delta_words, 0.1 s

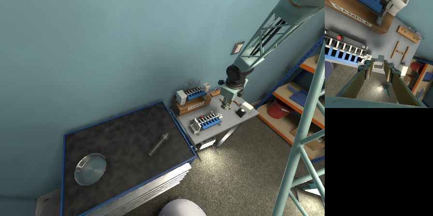R 455 661 559, 26 95 16, 73 -30 61, 39. Camera 819, 0 78 62, 100 0 0

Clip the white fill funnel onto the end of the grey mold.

R left 13 up 6 near 6 tipnear 11 cw 7 tipright 3 close 17
